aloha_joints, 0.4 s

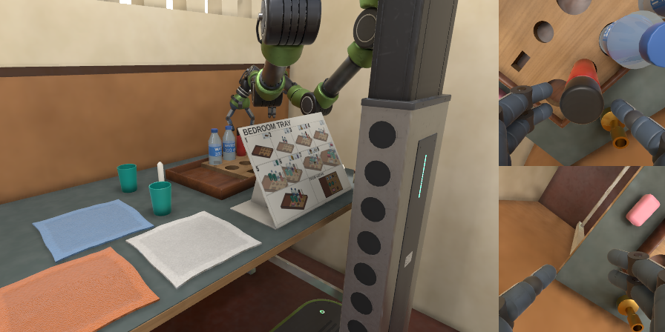R joints 14 40 79 -21 -84 -151, 704 -412 184, 0 0 -100, -69 73 0, 51, tips 0 -35 145, 12 34 147, -12 34 147. L joints -38 54 48 -38 -94 -104, 654 -151 155, -2 -2 -100, 73 69 -3, 58, tips 0 38 145, 12 -37 147, -12 -37 146. Torso joints 597. Base. Camera -427 836 448, 69 -66 -31, -69 -72 0
[-0.669, 0.937, 0.845, -0.662, -1.643, -1.810, 0.46, 0.000, 0.038, 0.145, 0.012, -0.037, 0.147, -0.012, -0.037, 0.146, 0.236, 0.702, 1.375, -0.361, -1.470, -2.642, 0.41, 0.000, -0.035, 0.145, 0.012, 0.034, 0.147, -0.012, 0.034, 0.147, 0.597, 0.000, 0.000, 0.000]

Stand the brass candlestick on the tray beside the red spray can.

[-0.669, 0.973, 0.900, -0.668, -1.716, -1.869, 0.47, 0.000, 0.039, 0.145, 0.012, -0.038, 0.147, -0.012, -0.037, 0.146, 0.236, 0.702, 1.375, -0.361, -1.470, -2.642, 0.41, 0.000, -0.035, 0.145, 0.012, 0.034, 0.147, -0.012, 0.033, 0.147, 0.597, 0.000, 0.000, 0.000]
